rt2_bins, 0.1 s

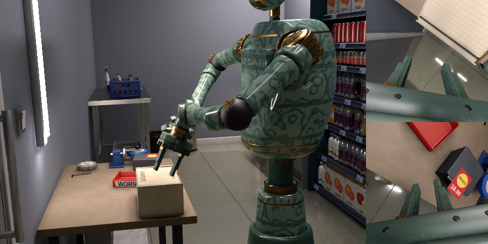R 354 -427 942, 48 -14 -86, 63 -63 46, 26. L 459 79 986, 45 11 -89, -86 -23 -46, 55. Base. Camera 651 1542 1417, -17 -97 -18, -98 18 -4

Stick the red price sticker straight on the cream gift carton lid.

0 128 119 124 119 125 139 194 128 128 128 128 128 128 128 128 128 128
